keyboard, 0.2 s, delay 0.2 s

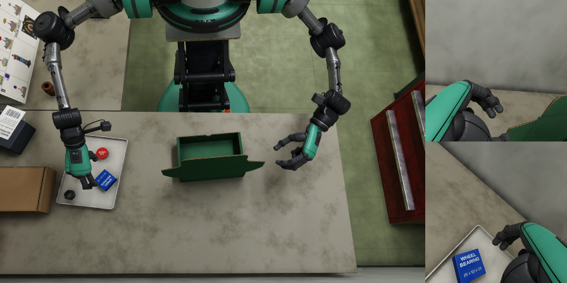R -361 1009 250, 1 100 -1, 7 -1 -100, 69, tips 15 5 125, 24 89 125, 6 89 125, -10 40 66, -21 39 60. L 229 889 276, -79 59 -14, -12 7 99, 31, tips 15 -24 124, 23 -70 125, 6 -70 125, -10 -40 66, -22 -39 59. Base. Camera 1111, 3 94 34, 100 -3 0

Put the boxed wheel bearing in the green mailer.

L> x1
